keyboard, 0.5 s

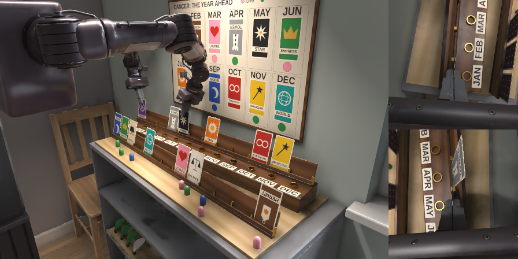R -55 374 1178, -35 90 25, 71 8 70, 0. L -275 373 1399, 24 91 -35, -70 -8 -71, 0. Base. Camera 1428, -1 36 93, 100 2 0

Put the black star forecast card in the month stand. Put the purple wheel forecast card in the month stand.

R> z37 L> z36
